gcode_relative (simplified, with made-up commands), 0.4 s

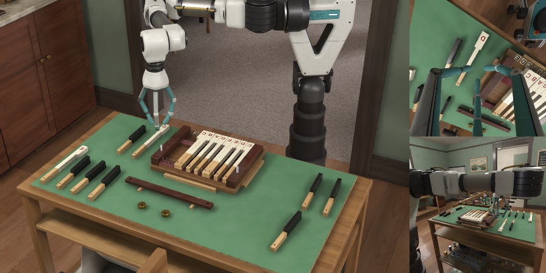R 247 -568 94, -1 -3 -100, 51 86 -3, 35, tips 0 -24 199, 20 12 200, -21 12 200. Base. Camera 1845 -457 1072, -84 2 -54, 4 100 -3

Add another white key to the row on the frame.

G91 G1 X-4.9 Y-6.0 Z-28.3 A0.3 B0.1 C-0.3 S34.4
